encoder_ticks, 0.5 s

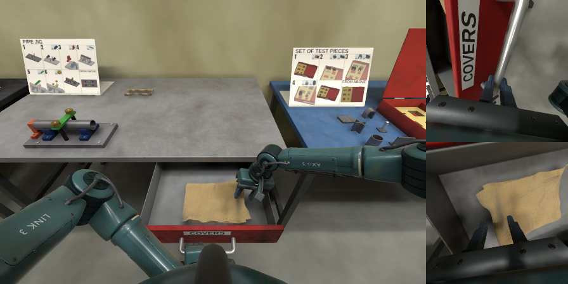R joints 75 31 -108 83 -92 50 -128, 481 -110 755, 3 25 -97, -1 97 25, 44. L joints 61 7 -131 111 -163 101 43, 309 65 726, 66 19 -73, -74 -1 -67, 14. Torso joints 398. Base. Head 0 41. Camera 114 0 1334, 75 0 -66, 0 -100 0
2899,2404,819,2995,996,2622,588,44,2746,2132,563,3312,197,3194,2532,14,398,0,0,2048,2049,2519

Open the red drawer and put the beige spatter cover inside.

2956,2313,773,2988,849,2681,761,44,2741,2128,562,3313,202,3191,2529,0,398,0,0,2048,2048,2518
